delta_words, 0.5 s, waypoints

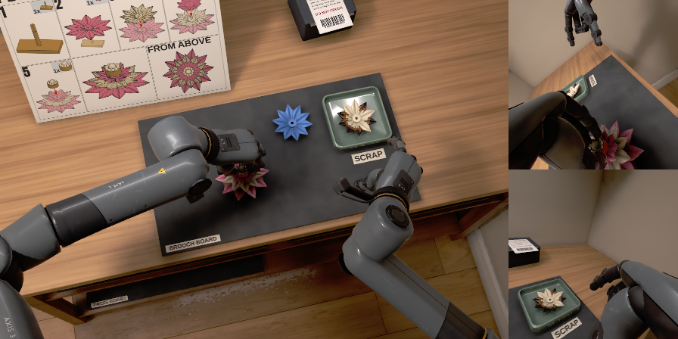R 247 1137 413, -16 90 41, 70 -19 69, 58, tips 16 -4 124, 28 97 125, 6 44 75, -13 40 66. L -10 1196 427, 4 100 2, -94 4 -32, 17, tips 17 -30 123, 25 -64 124, 6 -62 124, -13 -42 57. Camera 1280, 1 94 33, 100 -1 0

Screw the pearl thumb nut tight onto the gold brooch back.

R away 1 close 1t500500500i500499500m500500500r500500500 L left 1 down 1 away 1 cw 50 close 16t500496499i500504499m500502499r500501500
